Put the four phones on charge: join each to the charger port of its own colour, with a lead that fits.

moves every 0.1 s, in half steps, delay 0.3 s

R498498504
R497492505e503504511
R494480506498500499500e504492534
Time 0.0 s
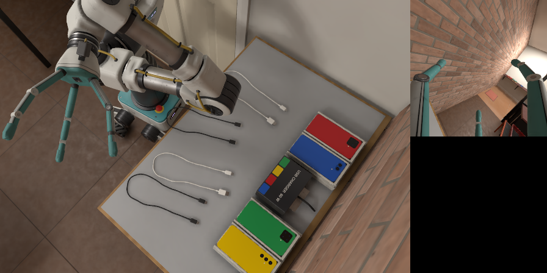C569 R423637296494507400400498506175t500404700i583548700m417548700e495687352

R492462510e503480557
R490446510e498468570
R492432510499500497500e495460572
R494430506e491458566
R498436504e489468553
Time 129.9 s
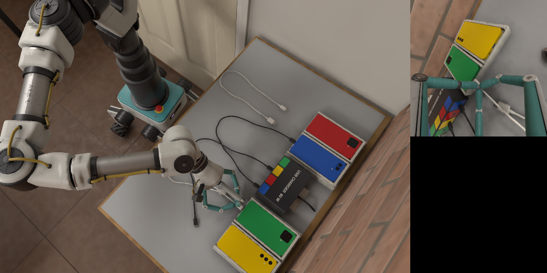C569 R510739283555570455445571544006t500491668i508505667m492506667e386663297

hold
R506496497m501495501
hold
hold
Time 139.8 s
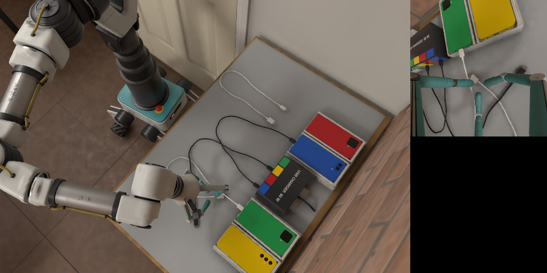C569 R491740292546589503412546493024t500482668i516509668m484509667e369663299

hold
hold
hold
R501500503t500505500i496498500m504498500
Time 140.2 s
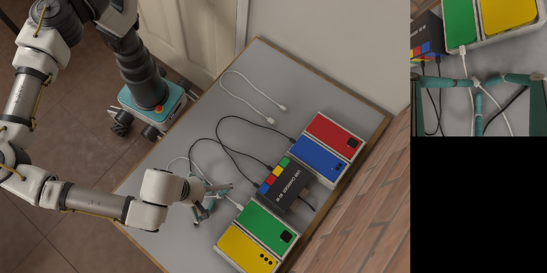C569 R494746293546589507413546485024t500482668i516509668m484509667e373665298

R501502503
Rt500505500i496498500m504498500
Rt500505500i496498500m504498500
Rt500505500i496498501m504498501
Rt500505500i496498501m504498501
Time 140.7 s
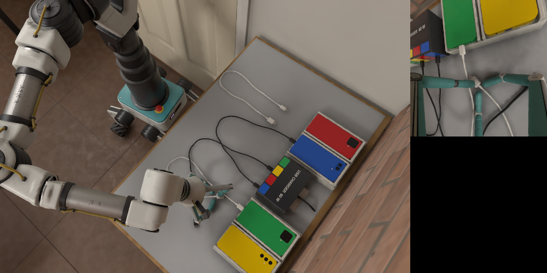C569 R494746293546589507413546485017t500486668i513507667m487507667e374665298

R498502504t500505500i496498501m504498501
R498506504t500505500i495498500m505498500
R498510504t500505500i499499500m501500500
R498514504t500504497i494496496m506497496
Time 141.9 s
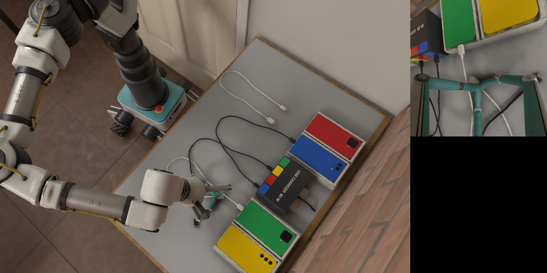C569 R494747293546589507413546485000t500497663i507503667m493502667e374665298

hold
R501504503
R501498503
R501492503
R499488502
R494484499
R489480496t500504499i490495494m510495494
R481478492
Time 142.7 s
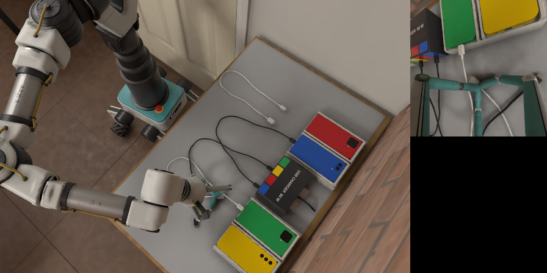C569 R494746293545589507412546485000t500497663i507503667m493503667e374665298

R480478491
R483472493
R489466496
R496464500
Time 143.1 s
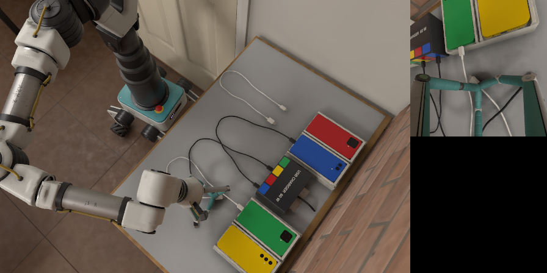C569 R492744291546589507413546486000t500497664i507503667m493503667e372665299

R501468503
hold
R503488504
hold
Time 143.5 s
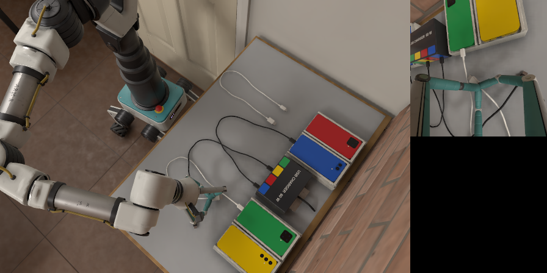C569 R490740290546588507413547485000t500497664i507503667m493503667e369664299

hold
hold
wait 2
R511496513
R523494524
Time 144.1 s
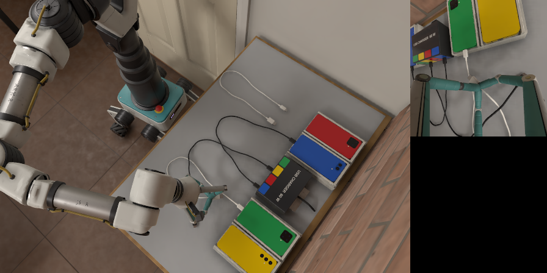C569 R491737291546589507413546485000t500497664i507503667m493503667e370663299

R540494540500502500500
R550494550501506498500e543494492
R560492560499518497500
R567492566497530496500
R567492569498540495500
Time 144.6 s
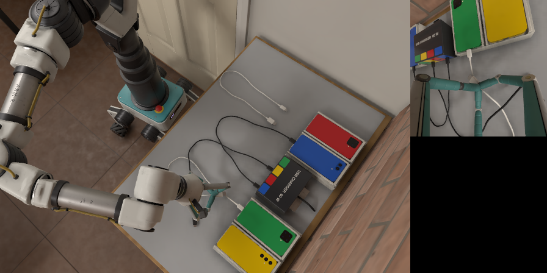C569 R494737293546589507413546486000t500497664i507503667m493503667e372663299

R563496568498546495500
R559496564498548495500
R556496560498548495500
R554496559498548495500
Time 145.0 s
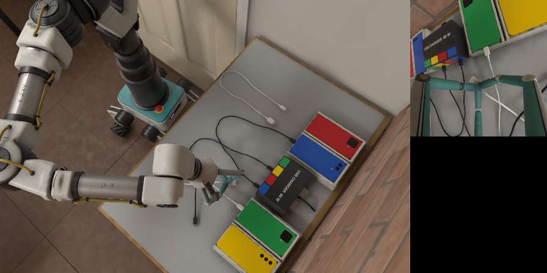C569 R504736302548588501412548497000t500497664i507503667m493503667e381661297

R555496557498550495500t500505498i489495493m511494493
R557498558498550495500t500504499i490495494m510495494
R560500558498548495500e612494516
R563506555498544495500e614498521
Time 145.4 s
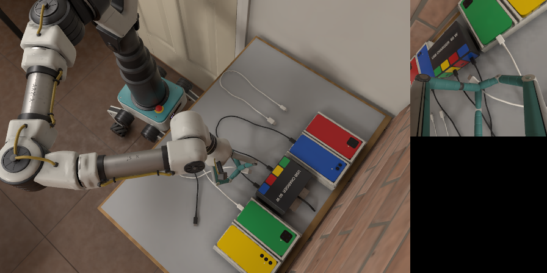C569 R514736311549586487416550520000t500497664i507503667m493503667e394660297

R564510551498538495500e610502528
R558514541497528496500e590508526
R545514529499518497500e565510522
R527510517
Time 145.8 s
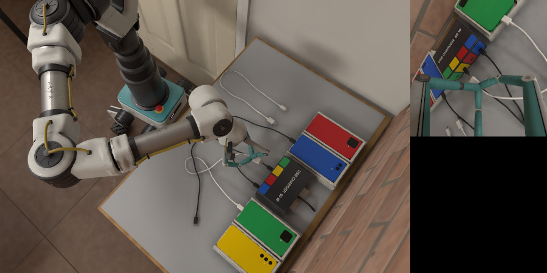C569 R523737319546585474426553541000t500497664i507503668m493503668e412659299

hold
hold
hold
hold
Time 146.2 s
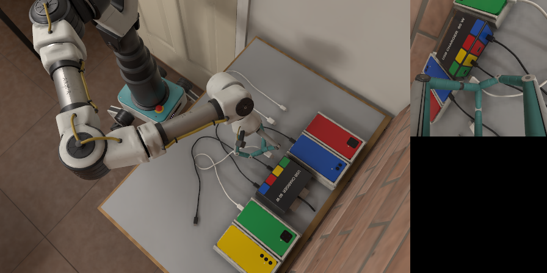C569 R531739324544584468432554549000t500497664i507503668m493503668e425660303

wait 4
R506502497498502499500
R514504492497504496500
R517508489497506496500
R520506488497506496500
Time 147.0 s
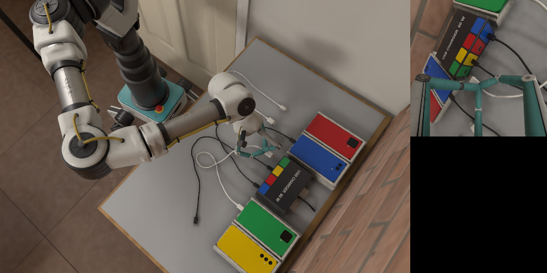C569 R532739324544584467433554550000t500497664i507503668m493503668e425660303

R516504491
R514500492
R506498497498500499500
hold
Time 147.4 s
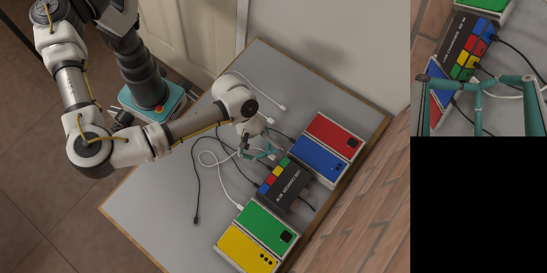C569 R535741322544583465435556551000t500497664i507503668m493503668e427661304

hold
Rm511494493
Rt500505498i489494493
Rt500506497i487493492m513493492
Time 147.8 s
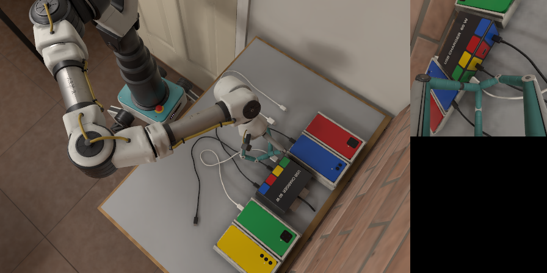C569 R536741321544582464436557551000t500497664i507503668m493503668e428662304

Rt500507496i486492491m514492491
Rt500508495i485492490m515492490
Rt500508496
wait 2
R502498501t500510494i483490488m518490488
R503498499i482490487m518490487
R505498498
R506498497
R507498495
R508498493
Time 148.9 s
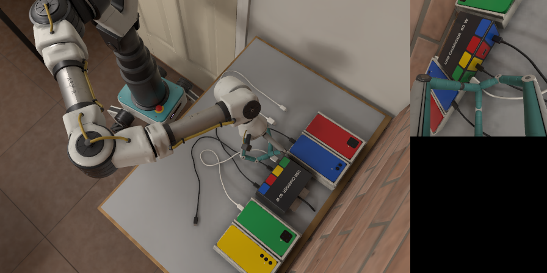C569 R536741321544582464436557551000t500498664i507504667m493504667e428662304

hold
hold
hold
R505498498
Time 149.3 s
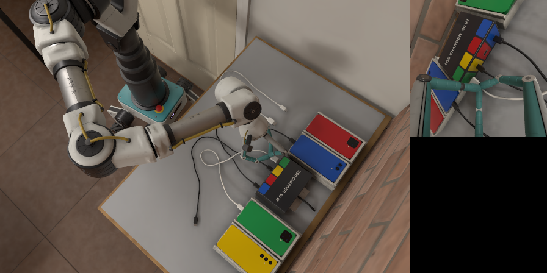C569 R537741320544582464435557551000t500499663i507505667m494505667e428662304

hold
hold
hold
hold
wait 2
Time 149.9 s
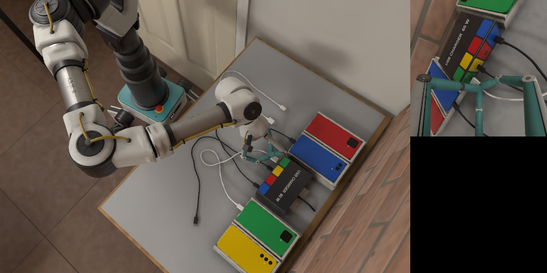C569 R537741320544582464436557551000t500499663i506505667m494505667e428662304

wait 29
R507498495t500510494i481487486m520487486
R511498492t500511493i479487485m521487485
R515498490m521486484
R515498490i479486484
R516498488
R517498486
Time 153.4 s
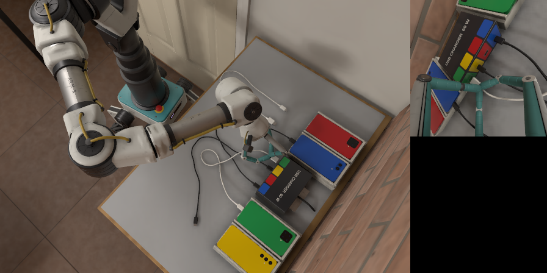C569 R537741320544582464436557551000t500500663i506505667m494505667e429662304

R518498485
R517498486
hold
hold
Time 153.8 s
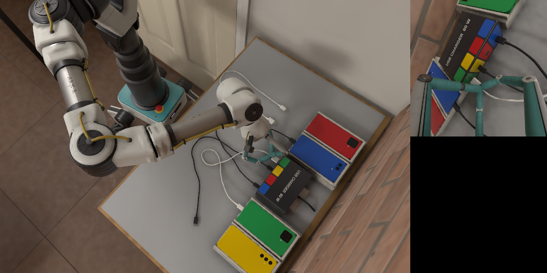C569 R538741319544582464436557551000t500500662i506506667m494506667e429662304

R507498495
R503498499i479485485
R499498502
R495498504
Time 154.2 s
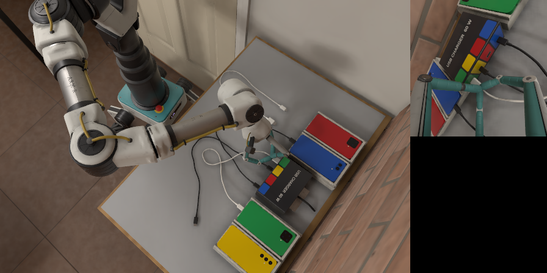C569 R538741319544582464435557551000t500501662i506506667m494506667e429662305

hold
R497496505m522486484
hold
R498496504
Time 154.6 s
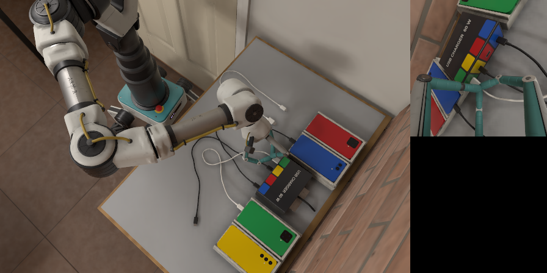C569 R538741319545582464436557551000t500500663i506505667m494505667e429662304

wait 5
R498496504
hold
hold
Rt500510494i481489486m519489486
R495496504t500499499i492495493m508495493
R494494506t500487503i505502498m495503498
R493492508t500483504i509506500m491506500
R492482511i511508501m490508501
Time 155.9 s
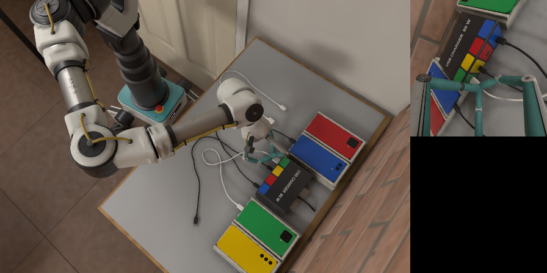C569 R538741319544582464436557551000t500499663i506504668m494504668e429662304

R489474517i507505501m494504501
R486462529502504501500i502501500m498501500e504480502
R486456547504508502500e517476507
R490460577504518505500
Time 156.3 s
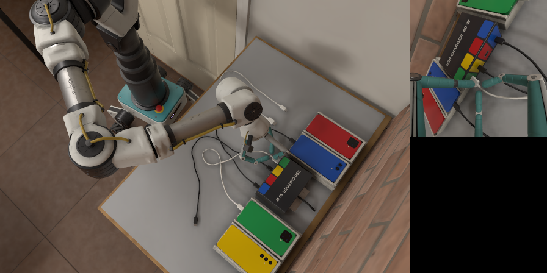C569 R537740320544582464436557551021t500483667i514509667m486509667e428662304

R493472601507526508500
R496484616509534509500
R496492623509536509500
R494498615507532508500
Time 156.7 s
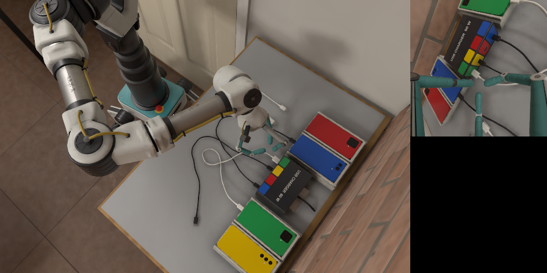C569 R535735324543583464437556553025t500481667i517510667m484510667e430658305

R496500600506526506500
R497500580504516505500
R497500560504510502500e537500529
R498500538
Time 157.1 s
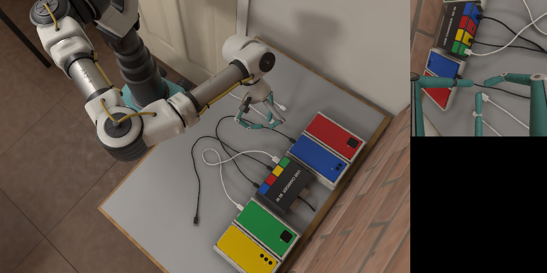C569 R533733345531587461446550568025t500481667i516510667m484510667e446658314

hold
hold
hold
hold
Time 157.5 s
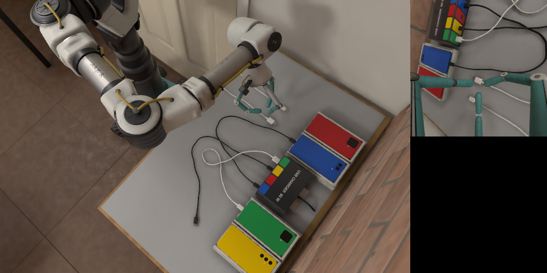C569 R533733355527588461451548573025t500481667i516510667m484510667e454658319

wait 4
R501498503
hold
hold
hold
R503510499500502500500
R505522496500504500500
R508538493500508500500
